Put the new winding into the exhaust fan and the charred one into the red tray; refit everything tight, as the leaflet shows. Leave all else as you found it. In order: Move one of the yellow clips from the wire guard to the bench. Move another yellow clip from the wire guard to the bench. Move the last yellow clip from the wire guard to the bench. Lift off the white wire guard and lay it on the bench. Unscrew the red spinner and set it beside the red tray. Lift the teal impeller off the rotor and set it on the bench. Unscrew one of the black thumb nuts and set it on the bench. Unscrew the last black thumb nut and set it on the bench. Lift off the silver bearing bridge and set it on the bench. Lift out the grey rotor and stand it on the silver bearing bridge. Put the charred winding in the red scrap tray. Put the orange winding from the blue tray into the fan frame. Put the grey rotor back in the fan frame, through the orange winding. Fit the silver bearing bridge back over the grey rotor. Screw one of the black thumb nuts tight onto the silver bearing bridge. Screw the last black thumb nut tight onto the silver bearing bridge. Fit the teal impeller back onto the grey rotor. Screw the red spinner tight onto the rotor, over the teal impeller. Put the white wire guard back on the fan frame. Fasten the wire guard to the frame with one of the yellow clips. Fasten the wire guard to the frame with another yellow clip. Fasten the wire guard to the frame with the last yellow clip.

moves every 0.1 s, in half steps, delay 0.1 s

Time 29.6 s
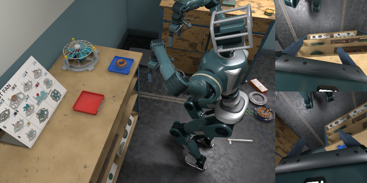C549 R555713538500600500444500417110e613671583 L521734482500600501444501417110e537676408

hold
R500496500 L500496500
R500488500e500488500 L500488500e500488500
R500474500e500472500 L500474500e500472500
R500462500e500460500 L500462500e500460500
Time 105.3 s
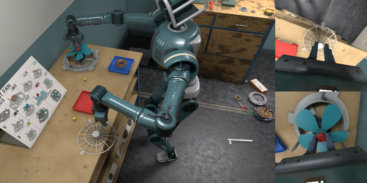C549 R390744562500600499402500521027e464694576 L453734400500600500486500401020e521688367

R500508500502384501500
R500508500502384501500
R499508502500386500500
R499508502500386500500
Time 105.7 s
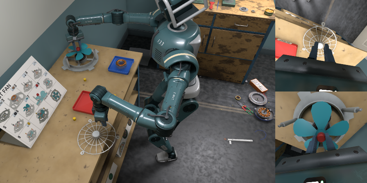C549 R390744562499600500418499443027e464693577 L453734400500600500486500401020e521688367

R500508500500386500500
R500508500500394500510
R500510500500430500508
R498504499
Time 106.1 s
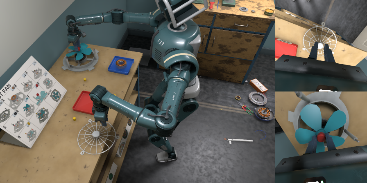C549 R390745562500600499482499402033e464693577 L453734400500600500486500401020e521688367

hold
hold
hold
R500500500500544500500
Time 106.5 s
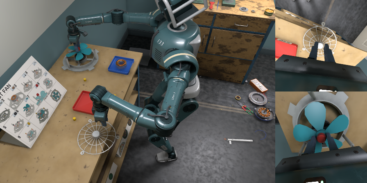C549 R390745562499600499494499400035e464693577 L453734400500600500486500401020e521688367

R500498500500590500500
R500500500500612500500
R500500500500612500500
R500500500498612499500
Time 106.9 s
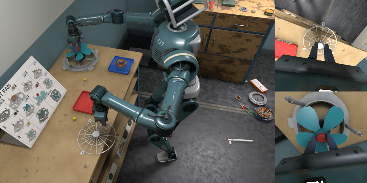C549 R390745562499600499447499415035e464693577 L453734400500600500486500401020e521688367

R500500500498612499500
R500500500498614499500
R500500500500614500500
R500498500500612500500e498510496
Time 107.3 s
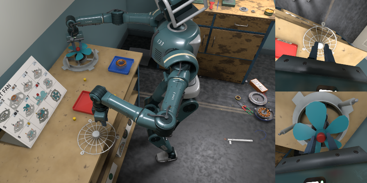C549 R390745562499600499402499480035e464693577 L453734400500600500486500401020e521688367

R502500501500612500500
R502500501498612499500
R499500502498614499500
R498500499498614499500
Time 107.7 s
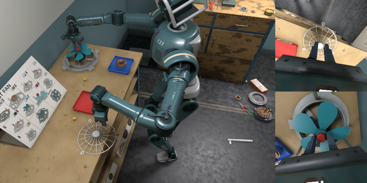C549 R390745562499600499418500557035e464695577 L453734400500600500486500401020e521688367

R501500498501612498500
R500498500501612498500
R500498500500612500500
R500500500500612500500
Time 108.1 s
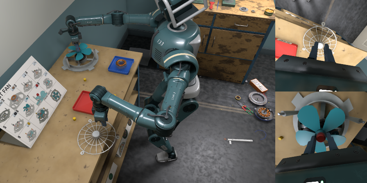C549 R390744562500600499485501599035e464695576 L453734400500600500486500401020e521688367

R500500500500614500500
R500500500500614500500
R500500500500612500500
R500500500498612499500
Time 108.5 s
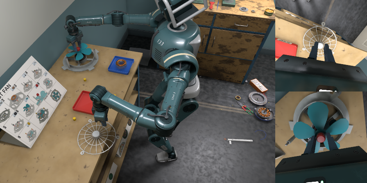C549 R390744562499600500562501579035e464696576 L453734400500600500486500401020e521688367

R500498500498614499500
R500498500500614500500
R500500500500612500500
R500500500500612500500
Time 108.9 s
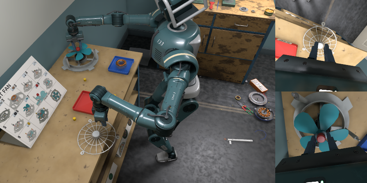C549 R390744562499600499600501510035e464696576 L453734400500600500486500401020e521688367

R500500500498614499500
R501498498498612499500
R500500500498604499500
R500500500500568500500
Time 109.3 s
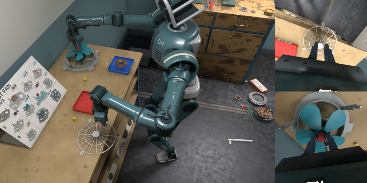C549 R390744562499600499576500435035e464697575 L453734400500600500486500401020e521688367

hold
hold
R500500500500500500465
hold
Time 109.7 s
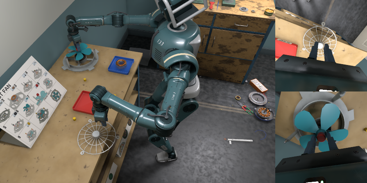C549 R390744562499600499553500415035e464697575 L453734400500600500486500401020e521688367

R500500500
hold
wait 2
R500504500
R500508500500492500500
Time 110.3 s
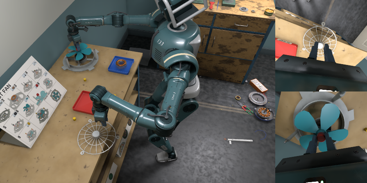C549 R390744562499600499553500415027e464697575 L453734400500600500486500401020e521688367

R500508500500456500500
R500508500501414498500
R499508502501392498500
R499508502500386500500
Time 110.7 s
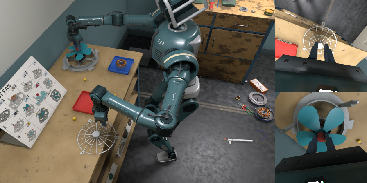C549 R390744562499600499582500442027e464697575 L453734400500600500486500401020e521688367

R502508501500386500500
R500508500502386501500e500508500
R500508500502386501500
R499508502502384501500
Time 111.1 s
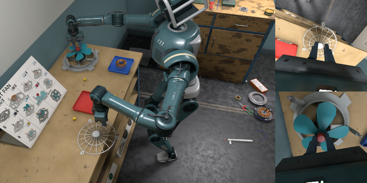C549 R390744562499600499598501519027e464696576 L453734400500600500486500401020e521688367

R499508502502386501500
R499508502502386501500
R499508502502386501500
R499508502502386501500
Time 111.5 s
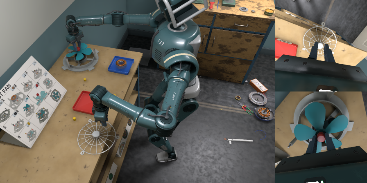C549 R390744562499600499554501584027e464696576 L453734400500600500486500401020e521688367

R499508502502386501500
R499508502502386501500
R499508502500384500500
R499508502500384500500
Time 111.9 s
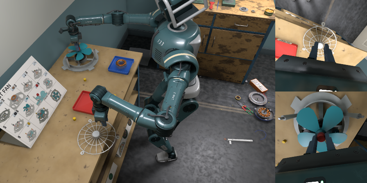C549 R390744562499600499476501597027e464695576 L453734400500600500486500401020e521688367

R499508502502386501500
R499508502502386501500
R499508502502386501500
R497508501500386500500
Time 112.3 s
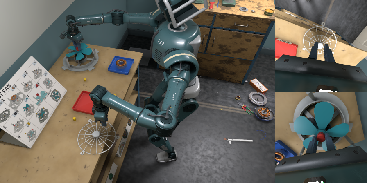C549 R391744562500600499413500549027e464694576 L453734400500600500486500401020e521688367

R497508501500386500500
R499508502500386500500
R500508500501384503500
R500508500501384503500
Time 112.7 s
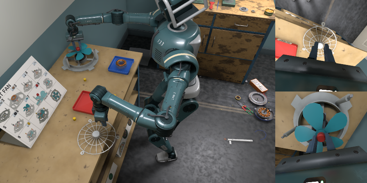C549 R390744562500600499404500471027e464693576 L453734400500600500486500401020e521688367

R498508499500386500500
R497508501500386500500
R498508499500386500500
R500508500500392500510
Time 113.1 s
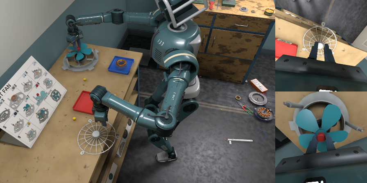C549 R390744562499600500455499411027e464692577 L453734400500600500486500401020e521688367

R500508500500430500508
hold
R500508500500494500500
hold
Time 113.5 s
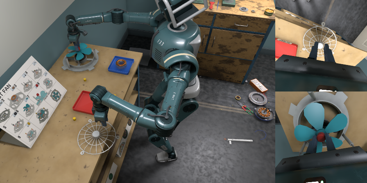C549 R390744562499600500494499400027e464692577 L453734400500600500486500401020e521688367

hold
hold
hold
R500500500500546500500
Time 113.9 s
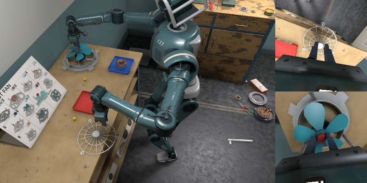C549 R390745562499600500495500400035e464693577 L453734400500600500486500401020e521688367

R500500500500590500500
R500500500498610499500
R500500500498612499500
R500500500500614500500e499510497
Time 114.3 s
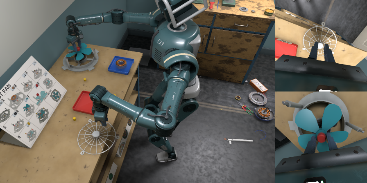C549 R390745562500600499439499421035e464693577 L453734400500600500486500401020e521688367

R498498499500612500500
R500500500500612500500
R500500500500612500500
R500500500498612499500
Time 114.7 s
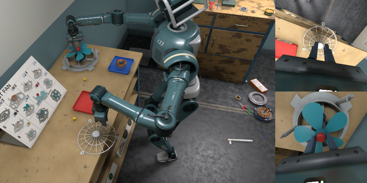C549 R390744562500600500400500490035e464694576 L453734400500600500486500401020e521688367

R500498500498614499500
R500500500500614500500
R500500500500612500500
R500500500500612500500
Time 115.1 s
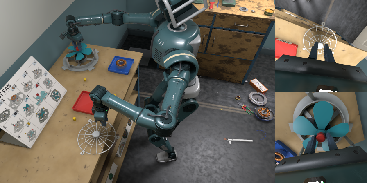C549 R390744562500600500424500565035e464694576 L453734400500600500486500401020e521688367

R500498500500614500500
R500498500500612500500
R500500500498612499500
R500500500498614499500
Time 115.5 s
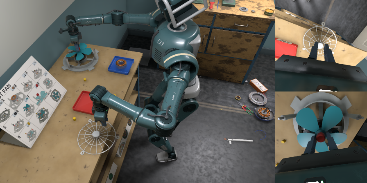C549 R390744562499600500495500600035e464695576 L453734400500600500486500401020e521688367

R500500500500614500500
R501500498500612500500
R500500500500612500500
R500500500498612499500
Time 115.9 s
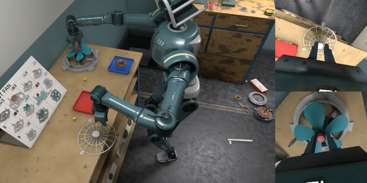C549 R390744562499600499569501572035e464695576 L453734400500600500486500401020e521688367

R500500500498612499500
R500500500499612497500
R500498500501612498500e501508491
R500498500500614500500
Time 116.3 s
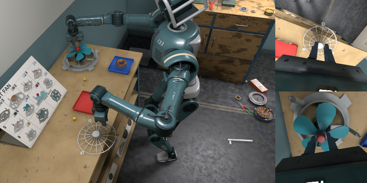C549 R390744562500600499600500500035e464696576 L453734400500600500486500401020e521688367

R500500500500614500500
R499500502498612499500
R500500500498604499500
R500500500500568500500
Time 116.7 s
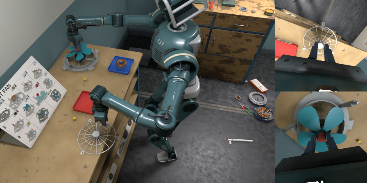C549 R390744562500600499569500428035e464697575 L453734400500600500486500401020e521688367

hold
R500500500500504500500
R500500500500500500466
hold
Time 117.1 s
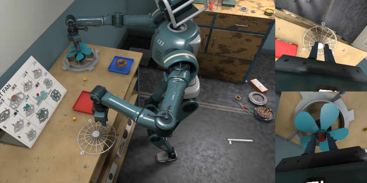C549 R390744562499600499553500415034e464698575 L453734400500600500486500401020e521688367

hold
R500500500
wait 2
R500504500
R500508500500492500500
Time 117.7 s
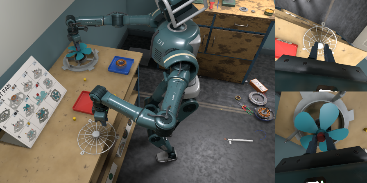C549 R390744562499600499553500415027e464698575 L453734400500600500486500401020e521688367

R500508500500456500500
R500508500500414500500
R500508500500392500500
R500508500500386500500
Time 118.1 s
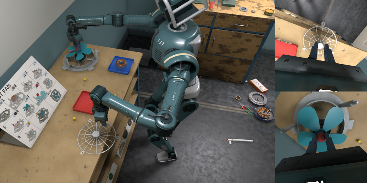C549 R390744562499600499582500443027e464697575 L453734400500600500486500401020e521688367

R500508500500386500500
R499508502500386500500
R499508502502386501500
R500508500502386501500
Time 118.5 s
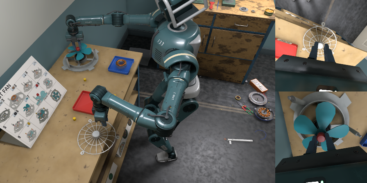C549 R390744562499600499598501519027e464696575 L453734400500600500486500401020e521688367

R499508502502386501500
R499508502502386501500
R499508502502386501500
R499508502502386501500
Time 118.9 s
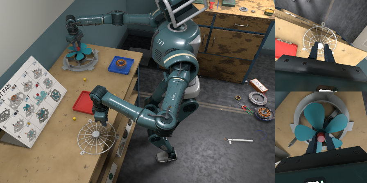C549 R390744562499600499554501584027e464695576 L453734400500600500486500401020e521688367

R499508502502386501500
R499508502502386501500
R499508502502386501500
R499508502502386501500
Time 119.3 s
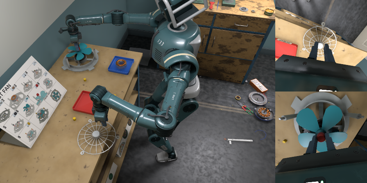C549 R390744561500600499476501597027e464694576 L453734400500600500486500401020e521688367

R499508502502386501500
R499508502502386501500
R499508502502386501500
R499508502501386503500
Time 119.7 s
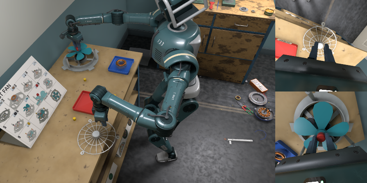C549 R390744561500600499413500550027e464693576 L453734400500600500486500401020e521688367

R499508502501386503500
R499508502500386500500
R497508501500386500500
R497508501500386500500
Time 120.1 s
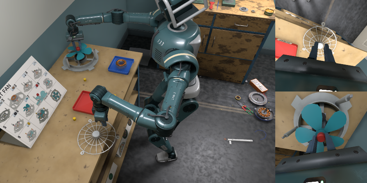C549 R391743562500600499404500472027e464693577 L453734400500600500486500401020e521688367

R497508501501386503500
R499508502501386503500
R500508500500386500500
R498508499500392500510
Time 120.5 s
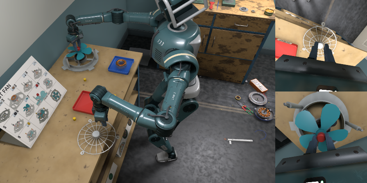C549 R390743562499600499454499411027e464692577 L453734400500600500486500401020e521688367

R498508499500430500508
R500506500500472500500
hold
hold
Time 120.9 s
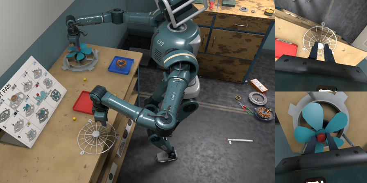C549 R390744562500600499493499400035e464692577 L453734400500600500486500401020e521688367

R500500500500500500500
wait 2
R500500500500544500500e499510497
R500500500500590500500
R500500500500610500500
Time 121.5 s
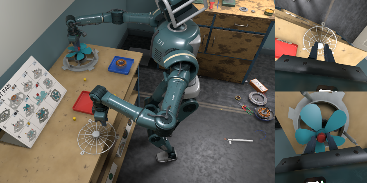C549 R390744562500600499473499404035e464693577 L453734400500600500486500401020e521688367

R500500500500612500500
R500500500498614499500
R500500500498614499500
R500500500500612500500
